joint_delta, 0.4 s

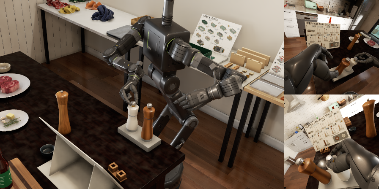R joints 62 -15 -85 87 5 -55 136, 359 370 196, -2 91 -42, 100 2 0, 9, tips 14 30 124, 16 63 126, 7 45 63, -10 43 56, -22 42 50. L joints 107 116 -82 79 132 -86 1, 235 599 320, 19 -75 -64, -97 -24 0, 27, tips 15 -18 124, 15 -75 125, 6 -43 74, -10 -41 66, -21 -39 59. Torso joints 385. Base. Camera 941 1566 1056, -40 -76 -52, -90 43 7

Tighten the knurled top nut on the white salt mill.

R498498500499494494503503t500498500i500503500m500500500r500500500l500500500 L500500500499500500500501t500501500i500500500m500500500r500500500l500500500 B500500500
